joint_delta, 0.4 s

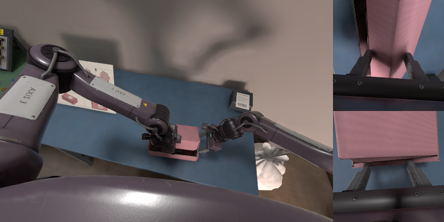R joints 42 49 -75 94 -52 -9 30, 403 -131 866, 1 43 -91, 100 -2 0, 70. L joints 84 19 -123 111 -45 -37 80, 382 5 927, 33 -18 -92, 94 -1 34, 62. Torso joints 880. Base. Head 7 57. Camera 119 7 1578, 54 7 -84, 12 -99 0

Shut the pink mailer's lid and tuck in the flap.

R497491493488506488495500 L459487467448564512456491 T499 B500500500 E501500
